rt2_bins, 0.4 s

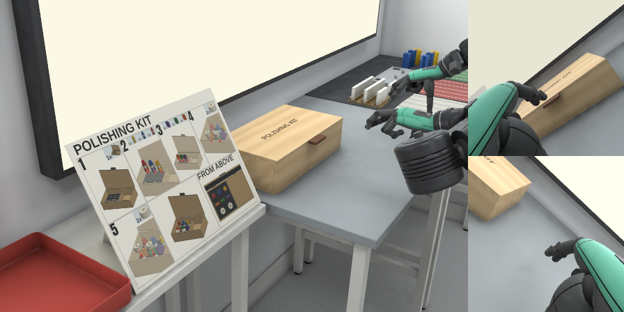R 475 -250 921, 19 1 -98, 98 9 19, 96, tips 15 -12 123, 24 106 124, 7 106 126, -10 40 66, -21 39 59. L 424 71 926, 55 0 -83, -83 0 -55, 96, tips 15 12 123, 24 -106 124, 7 -106 125, -10 -40 66, -22 -39 59. Base. Camera 40 1272 1439, 53 -74 -42, -81 -58 0

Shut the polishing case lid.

0 128 128 128 128 128 128 0 128 128 128 128 128 128 128 128 128 128 128 128 128 128 128 128 128 128 128 128 128 0 128 128 128 128 128 128 128 128 128 128 128 128 128 128 128 117 128 128
